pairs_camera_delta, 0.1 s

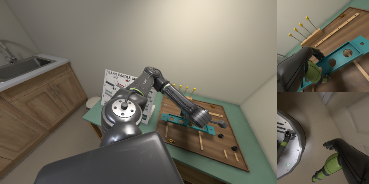R 196 985 383, -74 49 45, 67 61 43, 96, tips 15 -12 123, 21 106 124, 4 106 125, -13 107 122, -28 104 102. L 308 191 586, 1 75 67, -33 63 -70, 51, tips 15 -13 124, 23 -79 125, 6 -79 126, -10 -41 57, -22 -41 52. Base. Head 73 42. Camera 1427, 0 -74 -67

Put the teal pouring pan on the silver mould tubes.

R: position x=+0 y=+0 z=+0 rotation rx=+0.0 ry=+0.0 rz=+0.0 thumb thumb_x=+0 thumb_y=+0 thumb_z=+0 index index_x=+0 index_y=+0 index_z=+0 ring ring_x=+0 ring_y=+0 ring_z=+0 | L: position x=+3 y=-51 z=+5 rotation rx=+0.0 ry=+0.2 rz=+0.1 grip=-15 thumb thumb_x=+1 thumb_y=-18 thumb_z=-3 index index_x=-1 index_y=+9 index_z=-1 middle middle_x=+0 middle_y=+10 middle_z=-2 ring ring_x=-1 ring_y=+0 ring_z=+0 little little_x=+0 little_y=-1 little_z=-1 | base forward=+0 left=+0 turn_left=+0.0
